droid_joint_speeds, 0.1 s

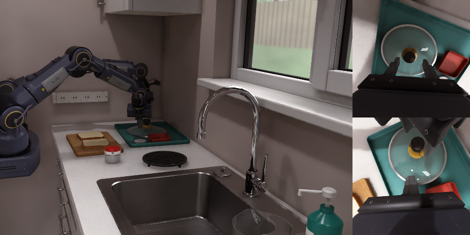R joints -25 63 -21 61 31 48 -71, 647 39 60, 19 46 -86, 92 -39 0, 0. L joints -6 69 21 32 -43 80 -150, 702 113 98, 14 2 -99, 18 -98 0, 62. Torso joints 566. Base. Camera 99 -1709 521, 38 90 -22, 92 -38 3

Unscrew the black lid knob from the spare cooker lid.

[0.00, 0.00, 0.00, 0.00, 0.00, 0.00, 0.00, 1.00, 0.06, 0.04, -0.02, 0.10, -0.01, -0.15, 0.03, 0.49, 0.000, 0.000, 0.000, 0.00]
